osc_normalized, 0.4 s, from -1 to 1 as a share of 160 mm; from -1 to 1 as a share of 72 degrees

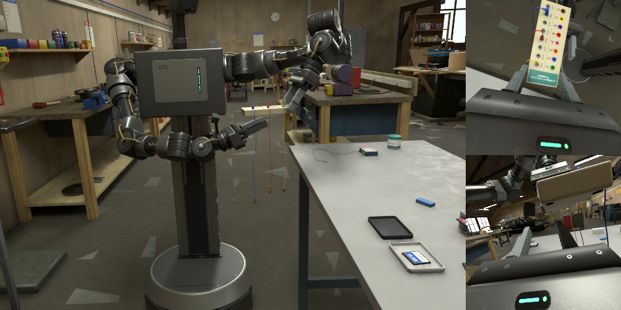R 463 301 192, -16 92 36, 99 17 0, 50. L 490 382 247, 10 -55 -83, -98 -18 0, 60. Camera 1648 224 420, -96 -2 -27, 0 100 -4

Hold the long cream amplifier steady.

[0.104, 0.103, 0.036, 0.000, 0.000, 0.007, -0.19, 0.000, 0.000, 0.000, 0.000, 0.000, 0.000, 0.18]
